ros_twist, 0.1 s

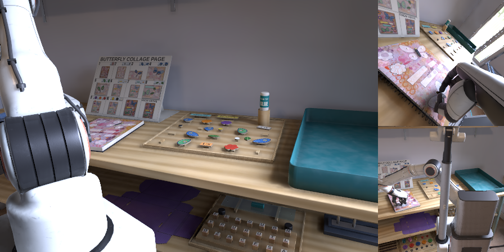R 306 495 23, 0 0 -100, 56 -83 0, 0, tips 24 53 155, 26 79 157, 9 63 89, -15 60 80, -31 59 73. Base. Camera -88 -465 353, 69 66 -31, 68 -73 -4

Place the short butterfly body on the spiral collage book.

twist: {linear: {x: 0.000, y: 0.000, z: 0.000}, angular: {x: 0.00, y: 0.00, z: 0.00}}
gripper: {position: 0.001}
thumb: {thumb_x: 0.000, thumb_y: 0.000, thumb_z: 0.000}
index: {index_x: 0.000, index_y: 0.000, index_z: 0.000}
middle: {middle_x: 0.000, middle_y: 0.000, middle_z: 0.000}
ring: {ring_x: 0.000, ring_y: 0.000, ring_z: 0.000}
little: {little_x: 0.000, little_y: 0.000, little_z: 0.000}
cmd_vel: {linear: {x: 0.000, y: 0.000}, angular: {z: 0.00}}
